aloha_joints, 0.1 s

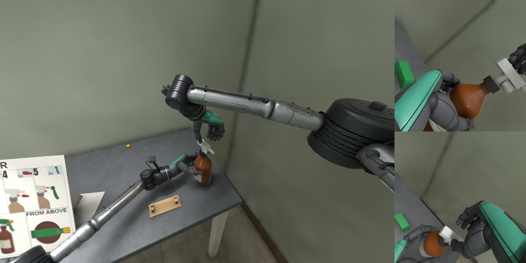R joints 95 10 -86 87 59 -113 116, 499 5 1110, 1 1 -100, 69 -73 0, 29, tips 15 25 124, 21 69 126, 4 69 125, -12 69 121, -28 71 109. L joints 20 30 -36 83 136 -35 -13, 497 15 967, -13 -99 0, -99 13 0, 68, tips 14 -4 124, 22 -86 126, 4 -87 125, -12 -86 122, -28 -83 109. Torso joints 339. Base. Camera 108 7 1413, 82 6 -58, 7 -100 0
[0.354, 0.524, -0.633, 1.451, 2.370, -0.602, -0.229, 0.70, 0.014, -0.004, 0.124, 0.022, -0.086, 0.126, 0.004, -0.087, 0.125, -0.012, -0.086, 0.122, -0.028, -0.083, 0.109, 1.657, 0.180, -1.497, 1.527, 1.033, -1.972, 2.027, 0.30, 0.015, 0.025, 0.124, 0.021, 0.069, 0.126, 0.004, 0.069, 0.125, -0.012, 0.069, 0.121, -0.028, 0.071, 0.109, 0.339, 0.000, 0.000, 0.000]

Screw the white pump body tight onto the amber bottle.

[0.355, 0.524, -0.634, 1.454, 2.368, -0.599, -0.227, 0.55, 0.014, -0.044, 0.118, 0.021, -0.063, 0.123, 0.004, -0.074, 0.123, -0.012, -0.080, 0.121, -0.028, -0.081, 0.109, 1.736, 0.294, -1.578, 1.675, 1.063, -1.764, 1.839, 0.30, 0.015, 0.025, 0.124, 0.022, 0.069, 0.126, 0.004, 0.068, 0.125, -0.012, 0.069, 0.121, -0.028, 0.071, 0.109, 0.338, 0.000, 0.000, 0.000]
